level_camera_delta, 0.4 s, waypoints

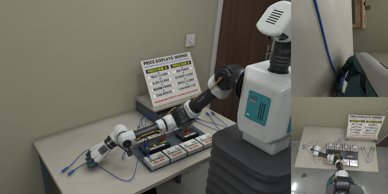R -257 899 1125, -57 76 31, -47 0 -88, 2, tips 17 34 106, 19 58 107, 6 43 74, -10 40 65, -21 39 59. Base. Camera 899, 1 42 91, 100 -2 0

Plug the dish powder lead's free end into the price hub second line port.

R500490500500500500498t502510495i502490495m500500495r500500495l501500497 B500500500
